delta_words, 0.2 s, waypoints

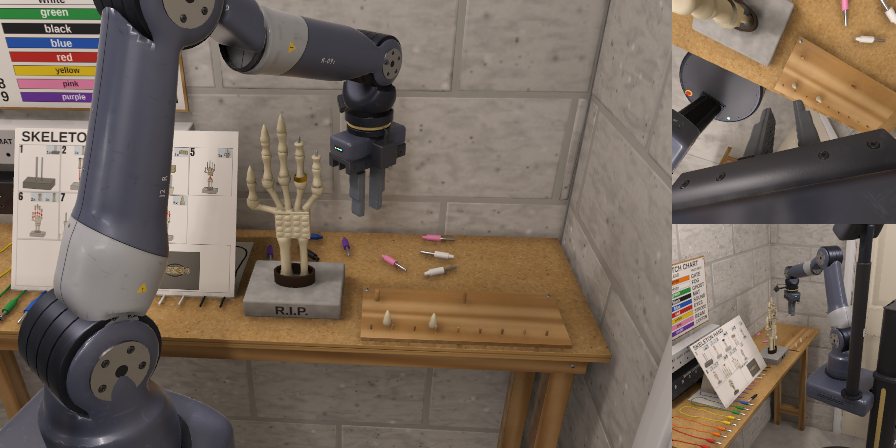R 43 445 833, -1 100 0, 77 1 64, 25. Base. Camera 674, 0 50 87, 100 1 0

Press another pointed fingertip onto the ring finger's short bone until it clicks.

R right 18 down 49 near 9 cw 3 B500500500
